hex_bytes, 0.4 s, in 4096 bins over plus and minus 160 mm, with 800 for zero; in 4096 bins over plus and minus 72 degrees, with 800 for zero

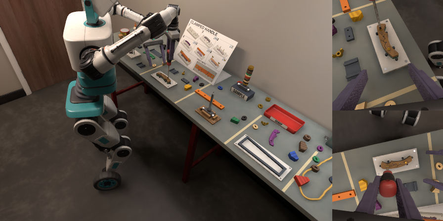R 55 687 1176, 0 100 0, -33 0 94, 33. L -19 818 1301, 26 82 -52, -89 0 -45, 90. Base. Camera 889, 3 70 72, 100 -5 0

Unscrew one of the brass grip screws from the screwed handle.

81C8177FF8078032B7FFF8008008008008008004B5800800800
